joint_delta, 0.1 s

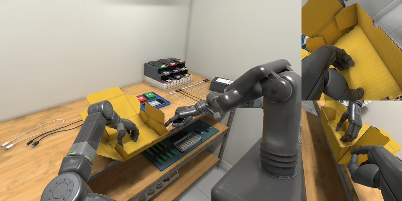R joints 115 73 -101 122 98 -29 -7, 496 -173 859, 23 30 -93, 56 74 37, 0, tips 32 78 95, 28 110 122, 5 40 64, -10 38 59, -22 37 55. L joints 97 27 -72 75 105 -75 -43, 583 46 837, 1 0 -100, -1 100 0, 53, tips 16 -13 124, 20 -81 125, 4 -82 125, -12 -84 122, -27 -82 111. Torso joints 134. Base. Camera 53 392 1384, 66 -59 -47, -66 -75 3

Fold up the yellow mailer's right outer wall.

R490519507494538496448500t501500499i502503498m500500500r500500500l500501499 L495497487499489496500503t499501500i501499501m500499501r500500500l499496498 T499 B500500500
